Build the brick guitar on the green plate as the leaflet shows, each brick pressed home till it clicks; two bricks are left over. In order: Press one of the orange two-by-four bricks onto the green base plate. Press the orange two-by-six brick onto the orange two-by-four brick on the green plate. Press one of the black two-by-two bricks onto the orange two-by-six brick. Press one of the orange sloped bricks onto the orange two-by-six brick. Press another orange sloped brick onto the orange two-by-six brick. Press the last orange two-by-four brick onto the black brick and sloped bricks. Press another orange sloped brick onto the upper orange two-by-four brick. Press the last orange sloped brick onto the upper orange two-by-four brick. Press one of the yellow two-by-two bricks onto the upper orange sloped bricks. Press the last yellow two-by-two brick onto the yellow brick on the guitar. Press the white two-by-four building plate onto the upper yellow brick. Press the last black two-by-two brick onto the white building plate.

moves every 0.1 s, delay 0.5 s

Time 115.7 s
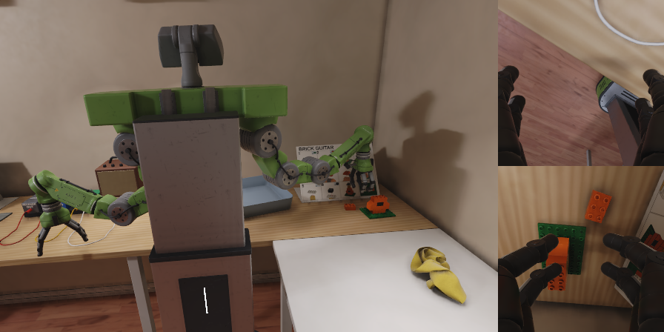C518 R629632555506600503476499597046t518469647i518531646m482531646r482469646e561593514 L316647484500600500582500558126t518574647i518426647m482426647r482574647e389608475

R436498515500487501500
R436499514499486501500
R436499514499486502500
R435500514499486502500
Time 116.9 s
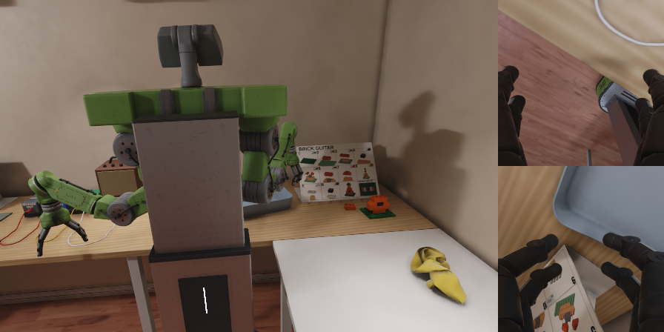C518 R548629577504600504428500569046t519469647i518531646m482531646r482469646e519598509 L316647484500600500582500558126t518574647i518426647m482426647r482574647e389608475

R436501492500485502500
R436501488500485502500
R437501483500486501500
R439501479500487501500
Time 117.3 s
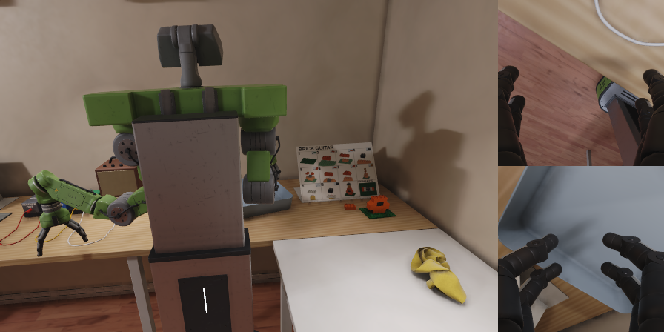C518 R517629582503600504413501549046t519469647i518531646m482531646r482469646e510598509 L316647484500600500582500558126t518574647i518426647m482426647r482574647e389608475

R440500475500488501500
R441500472499488501500
R443501469499488501500e486492490 Le500501500
R445502466500489501500
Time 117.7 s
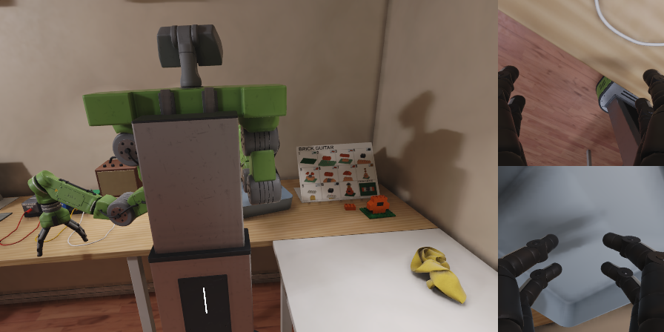C518 R493629581502600505405500531046t519469647i518531646m482531646r482469646e503598508 L316647484500600500582500558126t518574647i518426647m482426647r482574647e389608475

R450503461500489501500
R456506456500487501500
R470511450499486501500
R485517445499487501500e512514473
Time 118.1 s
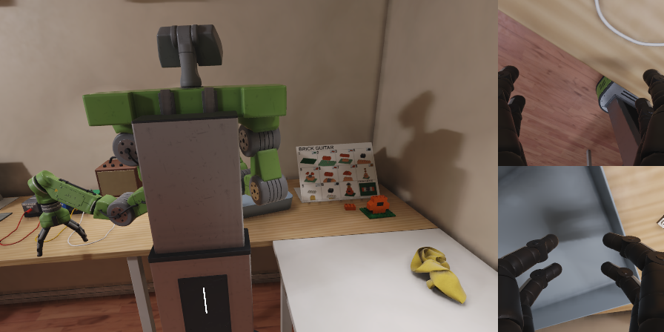C518 R463630571501600505401501511046t519469647i518531646m482531646r482469646e495598505 L316647484500600500582500558126t518574647i518426647m482426647r482574647e389608475

R503521444499488501500e525516469
R518523447499489501500e535516467
R528523452499491500500
R532522457499492500500
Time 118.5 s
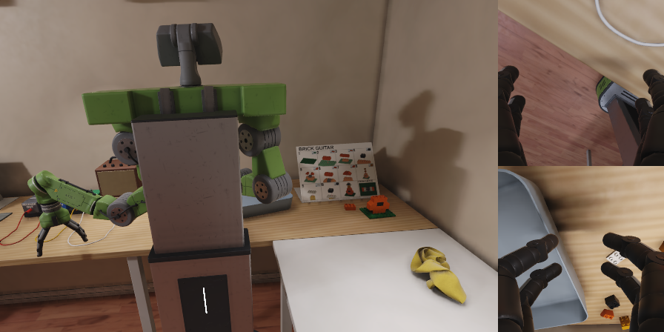C518 R441631555500600505400501493046t519469647i518531646m482531646r482469646e490598500 L316647484500600500582500558126t518574647i518426647m482426647r482574647e389608475

R527518467499494500500
R520513477499496499500
R511507488499498499500
hold
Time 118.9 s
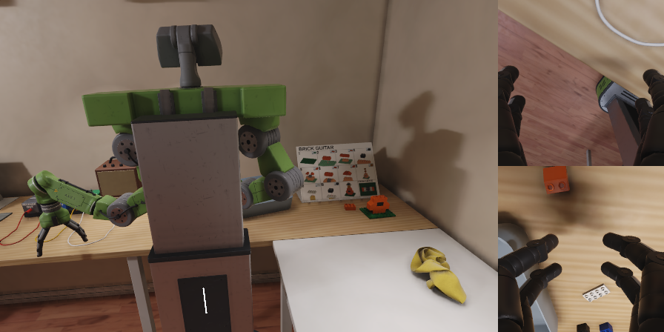C518 R440640532499600505403500475046t519469647i518531646m482531646r482469646e499604487 L316647484500600500582500558126t518574647i518426647m482426647r482574647e389608475

hold
hold
hold
hold
